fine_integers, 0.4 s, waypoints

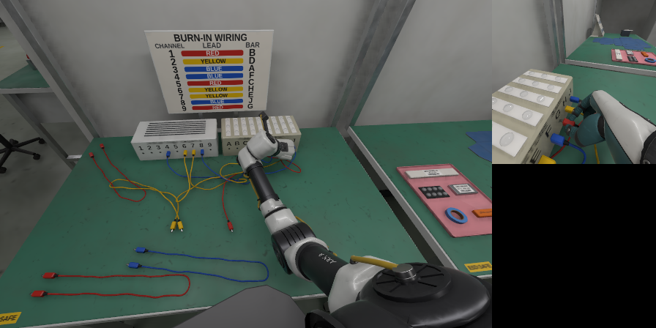R 585 -432 872, 56 -18 -81, -31 -95 0, 0, tips 19 36 124, 18 58 125, 7 45 63, -10 43 56, -22 42 51. Base. Head -25 44. Camera 88 -39 1435, 62 -30 -73, -42 -91 2
58489,-43167,87237,28655,-4504,9342,18,1860,3625,12377,1849,5808,12474,685,4477,6317,-978,4293,5576,-2186,4167,5121,0,0,0,-4367,7692

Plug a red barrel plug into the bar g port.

58976,-43309,87281,28657,-4510,9335,0,2029,5819,11480,2056,3565,11464,683,4484,6319,-985,4307,5537,-2125,4097,5155,-9,-9,1,-4347,7692
